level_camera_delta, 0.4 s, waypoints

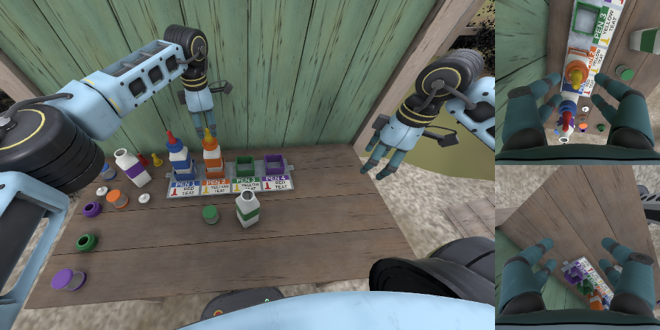R 328 374 304, -1 100 0, -49 0 -87, 67, tips 19 -42 131, 19 42 131, -19 42 131, -19 -42 131. L -126 376 436, 0 100 0, 29 0 -96, 47, tips 19 31 131, 19 -32 131, -19 -32 131, -19 30 131. Base. Camera 614, 0 79 61, 100 0 0

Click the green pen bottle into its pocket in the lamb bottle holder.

R500500500500500500501t500499500i500500500m500500500r500500500 L386460388500522500499t500500500i500500500m500501500r500500500 B500500500
